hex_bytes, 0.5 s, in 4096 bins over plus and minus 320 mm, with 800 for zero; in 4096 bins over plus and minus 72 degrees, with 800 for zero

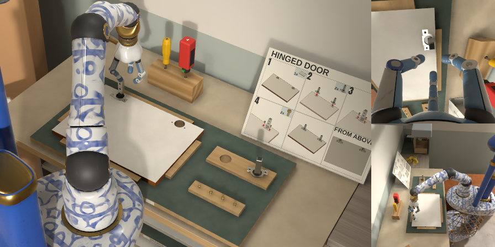R -133 1273 1595, -1 100 8, 91 -2 41, 40, tips 0 -28 147, 24 14 146, -24 14 147. Base. Camera 1411, 3 68 73, 100 -4 0

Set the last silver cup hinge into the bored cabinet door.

5139937666AA9428EDB82800800800800800800800800800800800800
